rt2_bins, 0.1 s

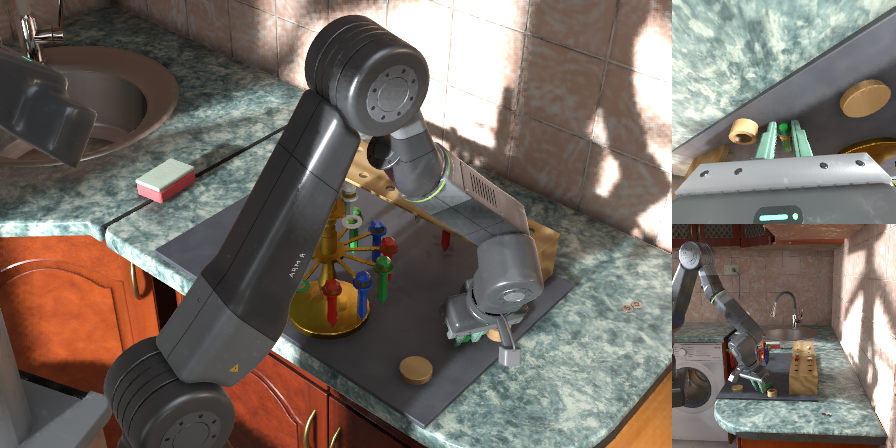R 476 -247 25, 33 28 -90, -65 76 0, 20. Base. Camera -538 -454 996, 74 30 -60, 38 -92 0

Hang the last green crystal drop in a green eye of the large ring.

0 128 128 133 127 128 129 255 128 128 128
